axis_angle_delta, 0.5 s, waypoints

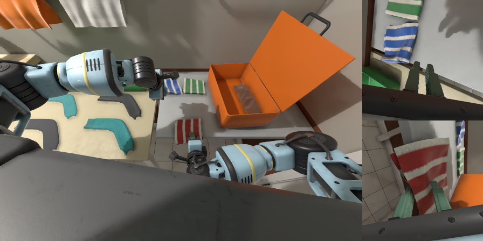R 418 -1 786, 83 17 -54, 52 13 84, 34. L 589 161 886, 50 -7 -86, -86 -15 -48, 13. Base. Head 9 57. Camera 182 11 1300, 53 9 -84, 16 -99 0

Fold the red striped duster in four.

right position: 0.0 0.0 0.5; rotation: 0.16 -0.99 -0.01 0.5; gripper: 1.0
left rotation: -0.93 -0.37 0.07 0.1
base: 0.0 0.0 0.0
head: 0.0 -0.1
